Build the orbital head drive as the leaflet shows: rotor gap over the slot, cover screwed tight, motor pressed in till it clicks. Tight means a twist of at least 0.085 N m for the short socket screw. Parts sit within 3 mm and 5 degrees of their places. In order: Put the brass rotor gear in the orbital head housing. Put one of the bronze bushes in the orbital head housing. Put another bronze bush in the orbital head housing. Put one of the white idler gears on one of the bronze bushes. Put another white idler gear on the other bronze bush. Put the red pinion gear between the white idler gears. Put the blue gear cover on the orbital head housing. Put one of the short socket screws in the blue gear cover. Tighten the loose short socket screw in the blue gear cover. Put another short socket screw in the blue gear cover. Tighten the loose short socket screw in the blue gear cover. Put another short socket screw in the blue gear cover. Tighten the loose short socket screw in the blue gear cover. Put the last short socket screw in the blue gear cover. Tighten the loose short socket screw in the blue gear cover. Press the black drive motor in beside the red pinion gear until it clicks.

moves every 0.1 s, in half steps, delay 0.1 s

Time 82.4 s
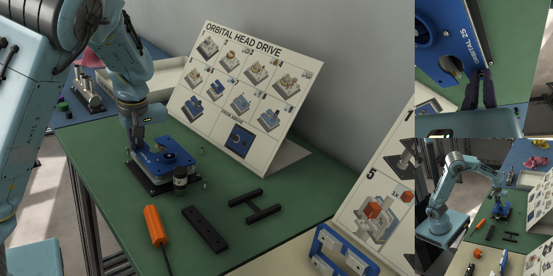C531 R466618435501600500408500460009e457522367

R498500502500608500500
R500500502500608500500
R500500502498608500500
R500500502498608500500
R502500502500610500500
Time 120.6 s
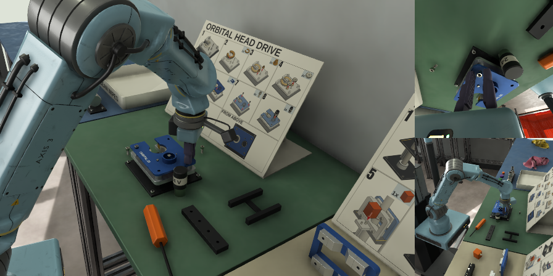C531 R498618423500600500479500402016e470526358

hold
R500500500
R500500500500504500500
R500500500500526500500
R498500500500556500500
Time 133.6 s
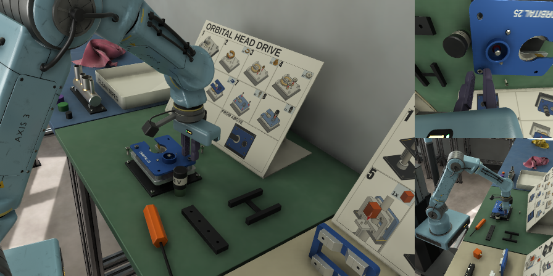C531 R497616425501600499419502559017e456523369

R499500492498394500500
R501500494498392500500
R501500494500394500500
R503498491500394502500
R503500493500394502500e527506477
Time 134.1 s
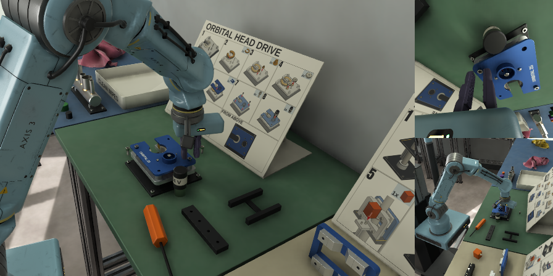C531 R497616424501600500407501463017e460523364

R506500497500394500500
R506502497500392500500
R506506497500394500500
R508510497500404500500
R506510499500422500500
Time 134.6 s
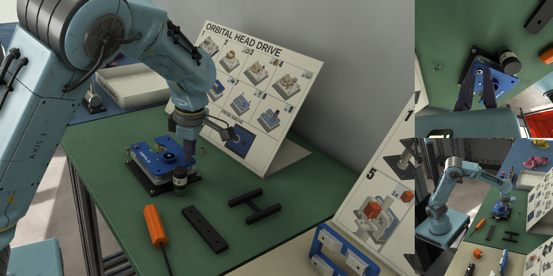C531 R498616422501600500481500402017e467525358

R503508504500454500500
R501504506500482500484
R499500504
hold
hold
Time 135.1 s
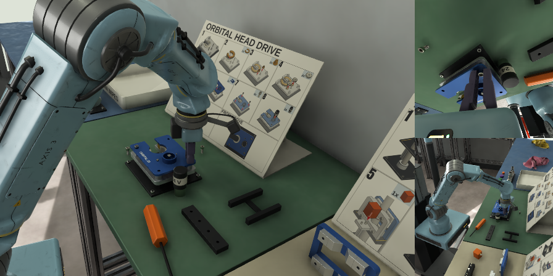C531 R499618423501600500519500402009e471527358

R500500498500504500500
R500500498500530500500
R498500498500560500500
R498500498500584500500
R496500499500600500500
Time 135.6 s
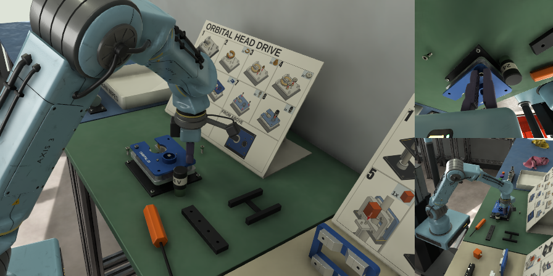C531 R498618423501600500498500400008e469526359

R496500501500606500500
R496500501500608500500
R496500501500608500500
R498500502500608500500
R498500502500608500500
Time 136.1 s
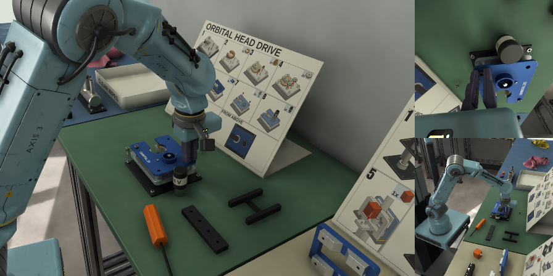C531 R498618424501600500416501446008e463524363

R498500502500610500500
R500500502500606500500
R501500504498608500500
R501500504498608500500
R502500502500608500500
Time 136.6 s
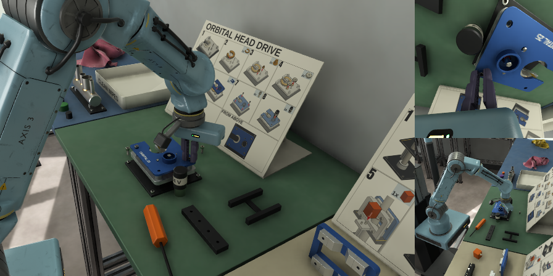C531 R498618425501600500409501542008e458523368

R502500502502610500500
R504500501500610500500
R504500501500610500500
R504500499500612500500
R504498499502614500500
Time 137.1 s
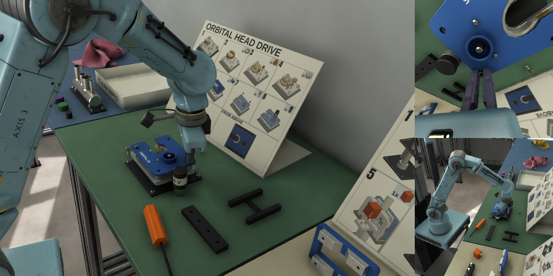C531 R498618425501600499489501599008e454523373

R504498497502612500500
R504500497502612500500
R503500495500614500500
R503500495500610500500e489500510
R503500495502612500500
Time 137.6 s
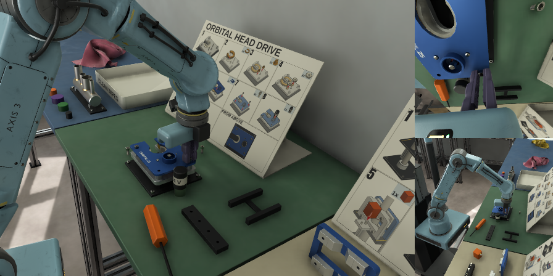C531 R499618425501600499582500557008e449523378

R501498494502606500500
R501498496502590500500
R499498496500568500500
R500498498500532500500
hold
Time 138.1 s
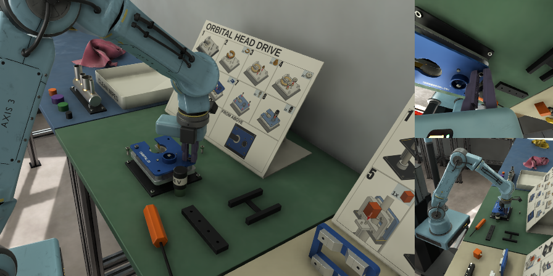C531 R499618424500600500596500473008e446524381

hold
R502498498500500498510
R502498498500500498508
hold
hold
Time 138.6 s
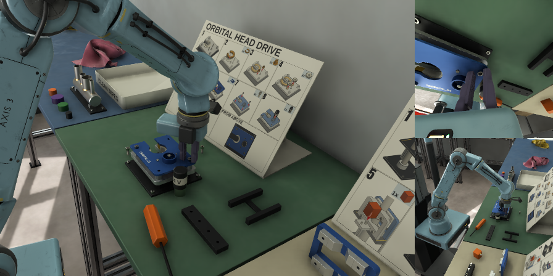C531 R500618424501600500595499469017e445524381

R500498502500488500500
R502494502500460502500
R505490503498430500500
R503490506498406500500
R499494506498392500500
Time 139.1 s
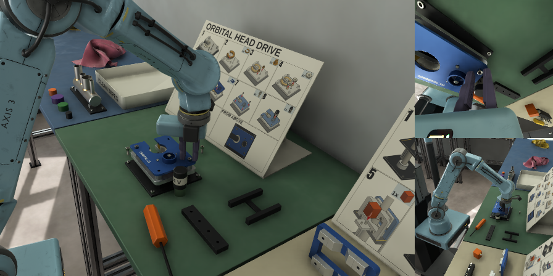C531 R500617424501600499600499497017e447523379

R499498506500390500500
R497500507500388500500
R495500505498388500500
R492500503498386500500
R492500501498386500500
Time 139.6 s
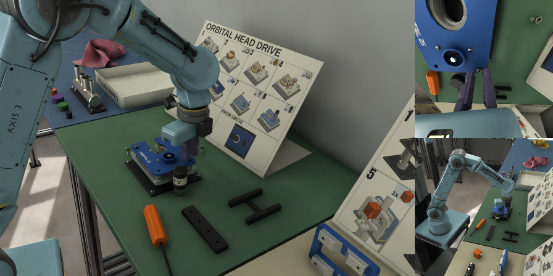C531 R500616426501600499554500584017e451523375

R494500501498386500500
R494500499498386500500
R494500499498388500500
R493500497500392500500
R493500495500390500500
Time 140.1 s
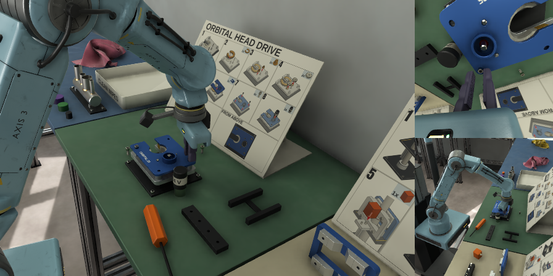C531 R498616426501600499454501589017e455523371

R495500493498392500500
R497500494498394500500
R499500494500394500500
R501500492500394500500
R501500494500392500500
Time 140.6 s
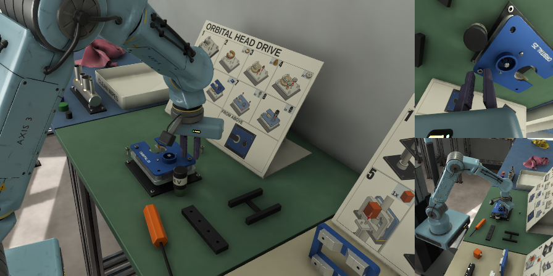C531 R497616424501600500400501507017e458522366

R503500493498392500500
R503500493498394500500
R505500495500392500500
R506502497500394502500
R506504497500392500500
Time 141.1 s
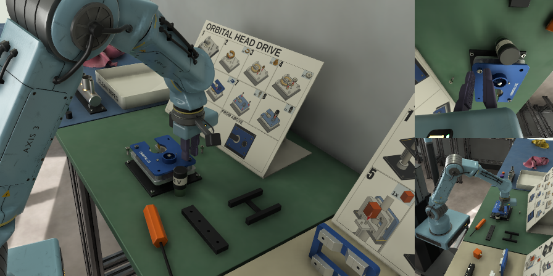C531 R497616423501600500441500419017e463523361

R508508499500404500500
R506510499500418500500
R502510502500448500500
R499504504500480500484
R499500504
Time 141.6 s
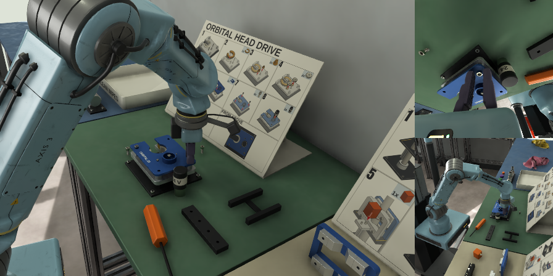C531 R499618422501600500517500401017e470526358

hold
hold
hold
R500500498498522500500
R500500498498554500500
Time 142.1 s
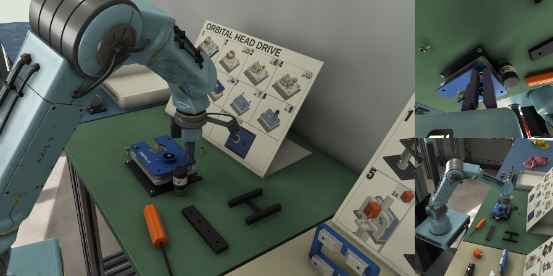C531 R499618423501600500519500402008e470526358

R498500498500582500500
R498500498500600500500
R496500499500608500500
R496500501500610500500
R498500500500612500500
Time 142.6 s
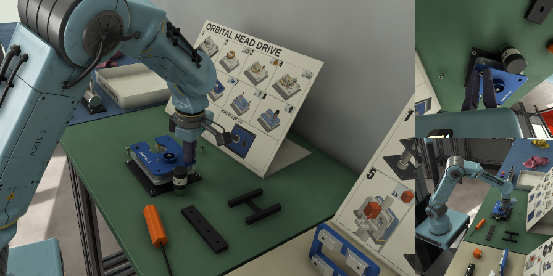C531 R498618424501600500447500415008e465524362

R498500500500612500500
R498500502500612498500
R498500502500612498500
R500500502500610500500
R500500502500612502500
